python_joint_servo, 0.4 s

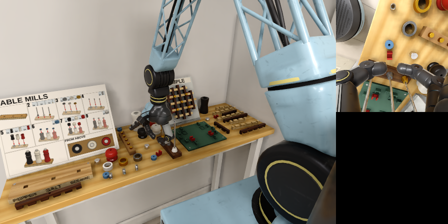R joints -8 25 3 128 0 22 -15, 572 104 85, 8 4 -100, 89 44 9, 18, tips 0 -22 157, 30 124 157, 0 20 160, -30 124 157. Torso joints 523. Base. Camera -73 313 547, 83 -34 -44, -38 -93 -1
arm.servo_j([-0.140, 0.430, 0.055, 2.232, 0.004, 0.391, -0.269])
arm.gripper.move(0.018)
arm.move_thumb(0.000, -0.022, 0.157)
arm.move_index(0.030, 0.124, 0.157)
arm.move_middle(0.000, 0.020, 0.160)
arm.move_ring(-0.030, 0.124, 0.157)
torso.move(0.523)
base.move(0.000, 0.000, 0.000)

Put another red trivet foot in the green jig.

arm.servo_j([-0.138, 0.530, 0.053, 2.243, -0.002, 0.274, -0.274])
arm.move_thumb(0.000, -0.021, 0.158)
arm.move_index(0.030, 0.125, 0.157)
arm.move_ring(-0.030, 0.124, 0.158)
